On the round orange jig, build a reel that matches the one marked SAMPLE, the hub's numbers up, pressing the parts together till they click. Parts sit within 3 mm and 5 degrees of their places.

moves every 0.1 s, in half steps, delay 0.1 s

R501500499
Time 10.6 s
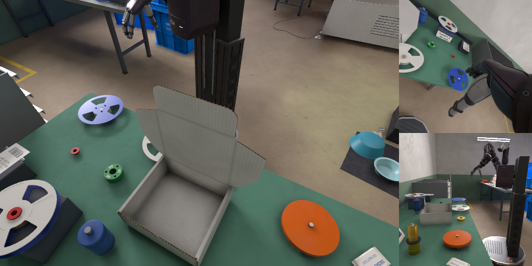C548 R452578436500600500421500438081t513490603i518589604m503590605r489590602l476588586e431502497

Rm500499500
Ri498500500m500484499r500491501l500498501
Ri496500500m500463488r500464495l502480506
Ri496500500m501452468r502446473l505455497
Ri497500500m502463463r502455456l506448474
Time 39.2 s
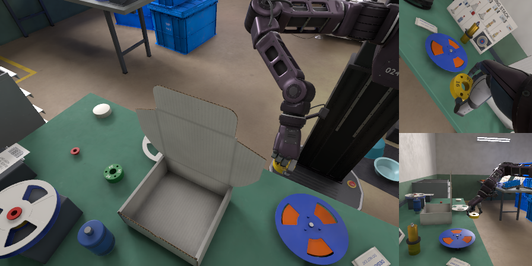C548 R559630333497600500482499402036t513506595i513571596m505538552r492535547l482535543e541562411

B521482567
B519484561
B516487551
B513489540
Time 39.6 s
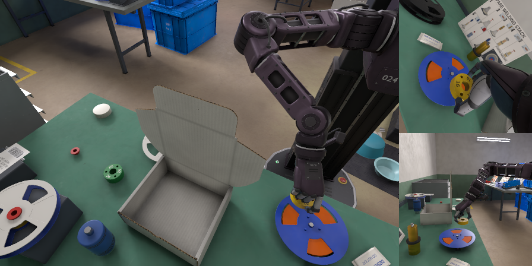C548 R567630307498600500503500400036t513506595i513571596m505538552r492535547l482535543e534562384

B507494522
hold
hold
hold
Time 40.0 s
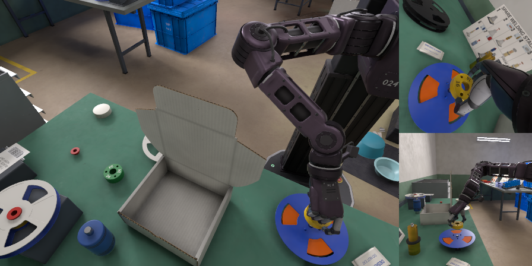C548 R570630303497600499507500400036t513506595i513571596m505538552r492535547l482535543e533562378

hold
hold
hold
hold
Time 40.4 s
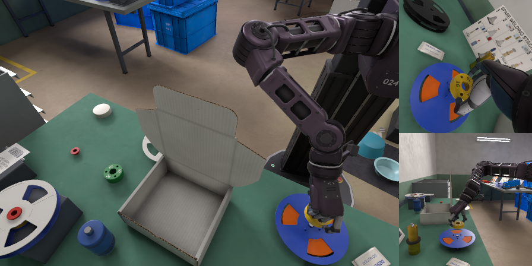C548 R570630303498600499507500400036t513506595i513571596m505538552r492535547l482535543e533562378

R504508502
R506518500
R506532497
R507542496
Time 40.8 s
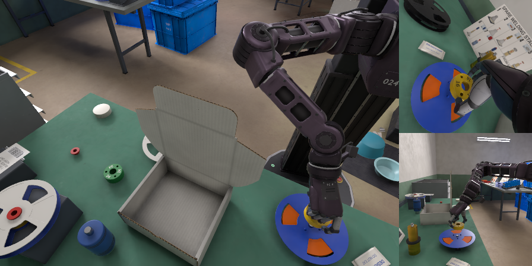C548 R570633303498600499507500400036t513506595i513571596m505538552r492535547l482535543e533564377

R509538497
R506524500
R501510501
R501502501
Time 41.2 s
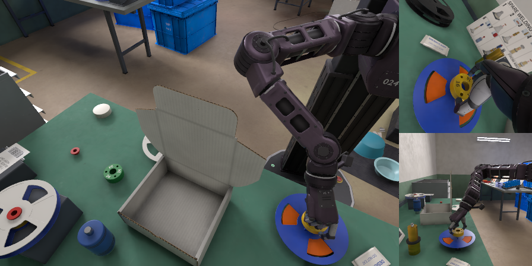C548 R571640302498600499507500400036t513506595i513571596m505538552r492535547l482535543e534567375

hold
hold
R501502499499498501500
R499506496499496501500
R499506496
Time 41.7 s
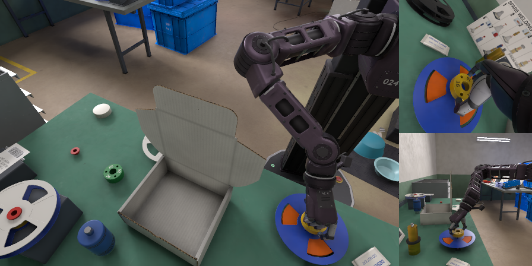C548 R571640302497600499508499400036t513506595i513571596m505538552r492535547l482535543e534568375

R501504499
R503502500
R503502500
R504500502
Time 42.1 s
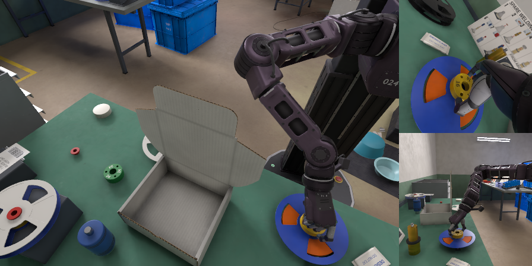C548 R570642301497600499509499400036t513506595i513571596m505538552r492535547l482535543e534568374

hold
R501500504
R500500503
R500500500
